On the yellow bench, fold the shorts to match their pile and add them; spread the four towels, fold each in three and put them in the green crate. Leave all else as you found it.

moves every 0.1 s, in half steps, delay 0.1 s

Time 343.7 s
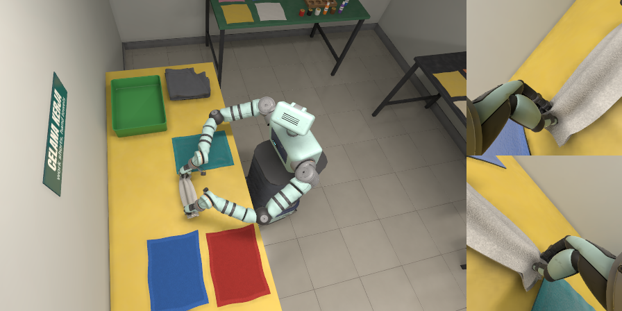C560 R462874421500600500402500478001t520534603i518551606m504546605e504831499 L474874366500600500597500523006t514479605i518459605m503460605e569839354

R500462500500498500500 L504462501500498500500
R500462502 L502464502
R500464502500498500500 L502464502500498500500
R500464502500498500500 L504464501500498500500
R500464502500498500500 L504464501500498500500
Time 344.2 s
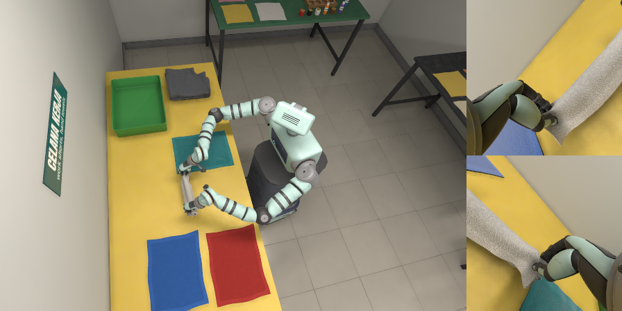C560 R462864421500600500403499476001t520535603i518551606m504546605e503826500 L474864366500600500597500524006t514479605i518460605m503460606e568835353

R500466500500498500500 L502464502500498500500
R500472500 L502470502
R500478502 L504480501500498500500
L504488501
R502494502
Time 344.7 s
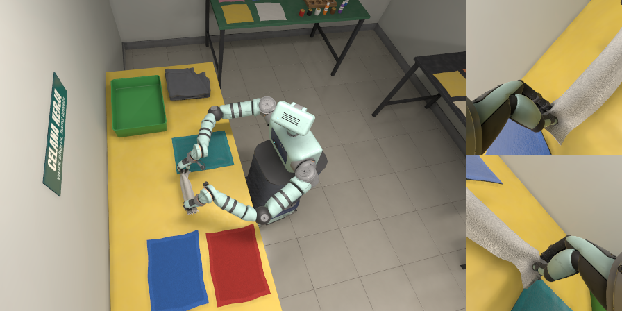C560 R461857421500600500403500475001t520535603i518551606m504546605e502823500 L475857367500600500597500526006t513479605i518460605m503460606e567831352

hold
hold
hold
hold
R498486500500498500500 L500486502
